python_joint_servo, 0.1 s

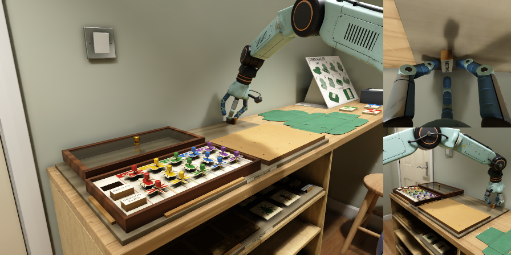R joints 25 52 52 22 53 -102, 673 -250 46, 34 10 -93, 35 91 22, 40, tips 0 -28 147, 24 14 147, -24 14 147. Torso joints 247. Base. Camera -35 561 291, 74 -62 -27, -65 -76 -3
arm.servo_j([0.428, 0.913, 0.912, 0.377, 0.920, -1.781])
arm.gripper.move(0.040)
arm.move_thumb(0.000, -0.028, 0.147)
arm.move_index(0.024, 0.014, 0.147)
arm.move_middle(-0.024, 0.014, 0.147)
torso.move(0.247)
base.move(0.000, 0.000, 0.000)

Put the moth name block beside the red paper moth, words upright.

arm.servo_j([0.428, 0.912, 0.912, 0.376, 0.920, -1.781])
arm.gripper.move(0.030)
arm.move_thumb(0.000, -0.022, 0.147)
arm.move_index(0.019, 0.011, 0.147)
arm.move_middle(-0.020, 0.011, 0.147)
